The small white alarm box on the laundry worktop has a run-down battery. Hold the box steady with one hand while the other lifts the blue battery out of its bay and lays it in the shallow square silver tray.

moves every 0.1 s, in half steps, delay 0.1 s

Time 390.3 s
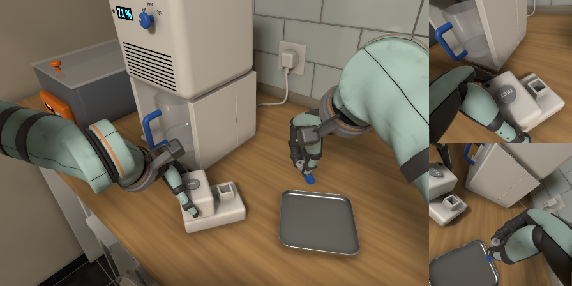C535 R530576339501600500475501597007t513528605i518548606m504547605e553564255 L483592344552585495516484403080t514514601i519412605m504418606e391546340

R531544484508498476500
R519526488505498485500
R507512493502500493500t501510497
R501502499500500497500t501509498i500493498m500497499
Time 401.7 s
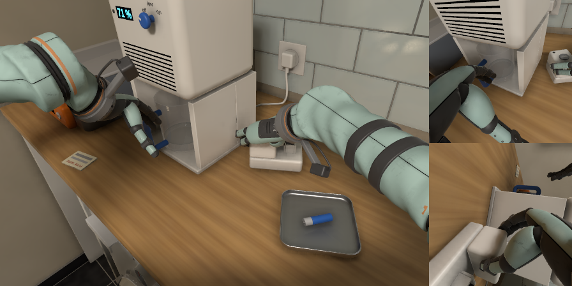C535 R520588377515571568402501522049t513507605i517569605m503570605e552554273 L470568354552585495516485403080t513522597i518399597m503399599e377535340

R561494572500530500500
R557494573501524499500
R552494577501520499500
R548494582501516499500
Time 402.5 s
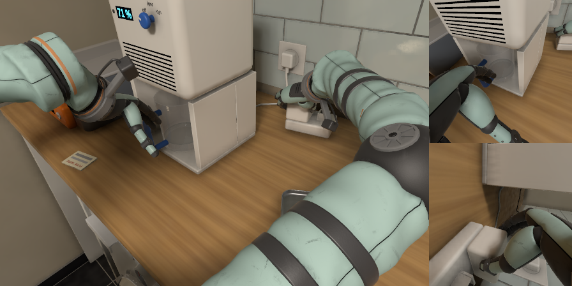C535 R545588411535572560413501549049t513507605i517569605m503570605e539547303 L470568354552585495516485403080t513522597i518399597m503399599e377535340

R505494514
R499494501
hold
hold
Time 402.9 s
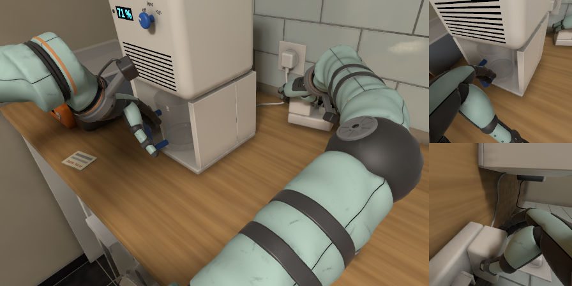C535 R547588417535571560413501550049t513507605i517569605m503570605e536549309 L470568354552585495516485403080t513522597i518399597m503399599e377535340

hold
hold
hold
R494494494
hold
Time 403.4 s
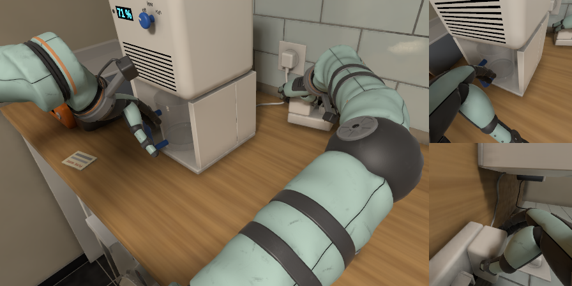C535 R547588417535571561413501550049t513507605i517569605m503570605e536549309 L470568354552585495516485403080t513522597i518399597m503399599e377535340

hold
hold
Rt500511499i500493499m500496499
R497492494t499500500i500499500m500499500
Rt500499500i500501500m500501500
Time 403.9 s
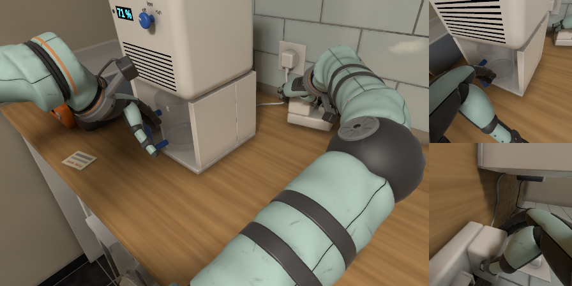C535 R547588416535571561413501550051t513506604i517570605m503570605e536549308 L470568354552585495516485403080t513522597i518399597m503399599e377535340

R496492493t500499500i500502500m500502500
R495488491t500499500i500502500m500503500
R492482489t500498500i500503500m500503500
R488472481t500493500i500508500m500508500
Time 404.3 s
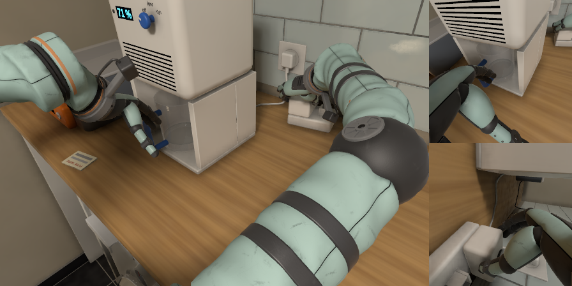C535 R546586416536571561413501550055t513504604i518572605m503572605e537548308 L470568354552585495516485403080t513522597i518399597m503399599e377535340

R484462474t500488500i500513500m500513500
R482454473t500488499m500513500
R482446473t500493499
R484440474i500503500
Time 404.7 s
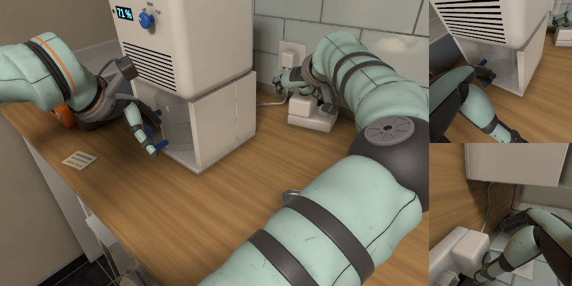C535 R543577410536571561413501550081t513491604i518585605m503587605e540544301 L470568354552585495516485403080t513522597i518399597m503399599e377535340

R486440477
R489450483
R492466489
R493482493
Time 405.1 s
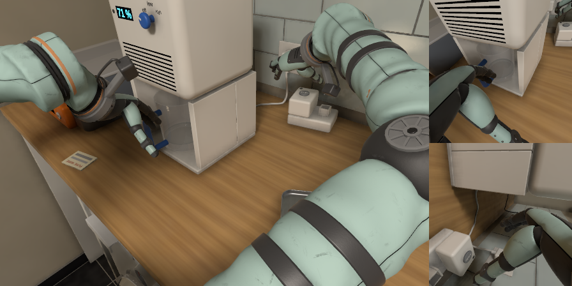C535 R541567407536571561413501550081t513491604i518587605m503588605e540543298 L470568354552585495516485403080t513522597i518399597m503399599e377535340

R496492496
hold
hold
hold
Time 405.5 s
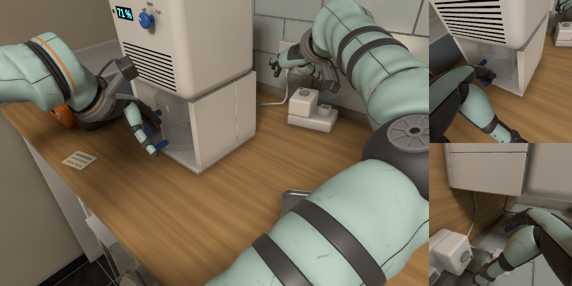C535 R541566407535571561413501550081t513491604i518587605m503588605e540542298 L470568354552585495516485403080t513522597i518399597m503399599e377535340

hold
hold
hold
hold
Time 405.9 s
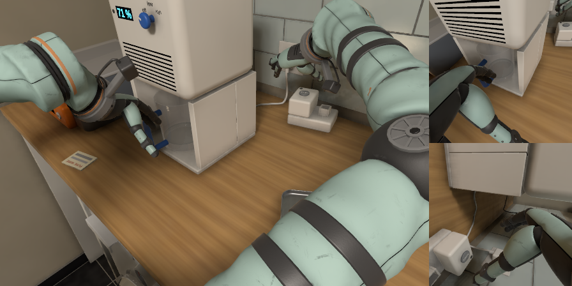C535 R541566407535571561413501550081t513491604i518587605m503588605e540542298 L470568354552585495516485403080t513522597i518399597m503399599e377535340

done
